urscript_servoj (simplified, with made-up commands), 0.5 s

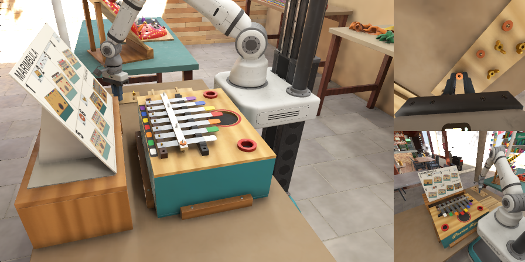R joints 28 51 97 0 33 -71, 557 -268 26, 0 0 -100, 68 -73 0, 17. Torso joints 485. Base. Camera 593 983 609, -27 -80 -53, -95 31 1
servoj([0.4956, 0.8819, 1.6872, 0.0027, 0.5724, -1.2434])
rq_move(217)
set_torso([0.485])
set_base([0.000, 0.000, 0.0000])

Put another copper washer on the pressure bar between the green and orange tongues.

servoj([0.4825, 0.7875, 1.7267, 0.0022, 0.6266, -1.2298])
rq_move(255)
set_base([0.000, 0.000, 0.0001])
